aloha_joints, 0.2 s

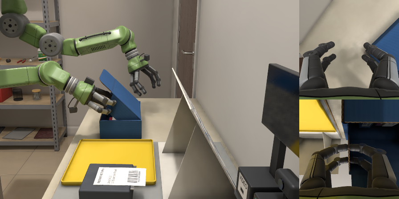R joints -22 -45 41 97 -19 -43 -45, 495 -111 121, 88 3 -48, -4 100 -2, 0, tips 19 -8 130, 18 7 130, -18 7 131, -18 -8 131. L joints 1 -8 58 53 39 -92 67, 626 153 122, 45 -20 -87, -71 -67 -21, 71, tips 18 43 146, 18 -44 146, -18 -44 146, -18 44 146. Torso joints 767. Base. Camera 582 -1134 456, 4 96 -29, 100 -3 1
[0.010, -0.143, 1.017, 0.931, 0.682, -1.599, 1.173, 0.57, 0.018, 0.043, 0.146, 0.018, -0.044, 0.146, -0.018, -0.044, 0.146, -0.018, 0.044, 0.146, -0.388, -0.791, 0.711, 1.697, -0.338, -0.754, -0.783, 0.00, 0.019, -0.008, 0.130, 0.018, 0.007, 0.130, -0.018, 0.007, 0.131, -0.018, -0.008, 0.131, 0.767, 0.000, 0.000, 0.000]

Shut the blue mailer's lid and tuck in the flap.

[-0.097, -0.154, 0.989, 0.905, 0.574, -1.391, 1.567, 0.57, 0.018, 0.043, 0.146, 0.018, -0.044, 0.147, -0.018, -0.044, 0.146, -0.018, 0.044, 0.146, -0.386, -0.789, 0.710, 1.694, -0.337, -0.749, -0.789, 0.00, 0.019, -0.002, 0.126, 0.018, -0.004, 0.124, -0.018, -0.007, 0.121, -0.018, 0.006, 0.123, 0.767, 0.000, 0.000, 0.000]
